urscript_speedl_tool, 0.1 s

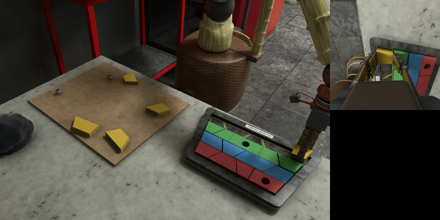R 453 641 588, 0 100 -1, -58 -1 -81, 50. Base. Camera 709, 1 64 77, 100 -2 0

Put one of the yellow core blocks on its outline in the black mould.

speedl(in_tool([-0.003, 0.011, 0.028, -0.08, 0.01, 0.00]), a=5)
rq_move(169)
set_base([0.000, 0.000, 0.00])
